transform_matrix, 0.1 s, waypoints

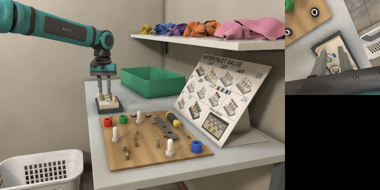R 726 230 112, 0 0 -100, -81 59 0, 26. Camera 323 -680 376, 54 80 -28, 83 -56 -1
matrix: -0.590 -0.808 0.001 0.726 -0.808 0.590 -0.003 0.230 0.002 -0.002 -1.000 0.112; gripper: 0.026

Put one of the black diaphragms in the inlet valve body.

matrix: -0.742 -0.670 0.000 0.715 -0.670 0.742 -0.005 0.186 0.003 -0.004 -1.000 0.100
